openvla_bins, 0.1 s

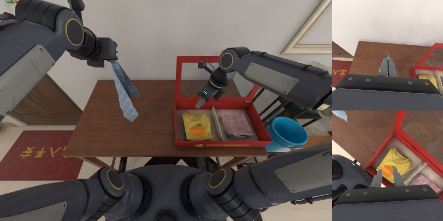R 155 -31 554, -23 55 81, 70 -49 53, 30. L -198 -185 441, 0 -16 99, 100 1 0, 2. Base. Head 0 54. Camera 649, 0 -58 -81

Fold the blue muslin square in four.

120 127 129 130 116 125 70 128 128 128 128 128 128 0 128 128 128 128 128
